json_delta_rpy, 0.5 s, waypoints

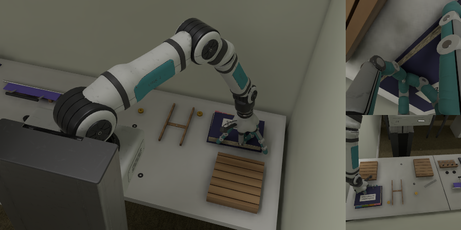R 564 -387 35, 2 -16 -99, 98 -19 5, 1, tips 0 -6 132, 98 -43 138, 6 7 133, -5 8 133, -89 -29 145. Base. Camera -487 -351 1135, 70 18 -69, 27 -96 2

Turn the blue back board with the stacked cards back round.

{"arm": {"position": {"x": -1.5, "y": -1.1, "z": -0.1}, "rotation": {"roll": -0.5, "pitch": 0.0, "yaw": 6.7}, "grip": 0.04, "thumb": {"thumb_x": 0.0, "thumb_y": 16.9, "thumb_z": -18.1}, "index": {"index_x": 2.7, "index_y": 10.7, "index_z": 1.5}, "middle": {"middle_x": -13.6, "middle_y": -16.6, "middle_z": -18.2}, "ring": {"ring_x": 11.8, "ring_y": -16.8, "ring_z": -18.4}, "little": {"little_x": -0.5, "little_y": -0.1, "little_z": -0.1}}, "base": {"forward": 0.0, "left": -0.2, "turn_left": 0.0}}
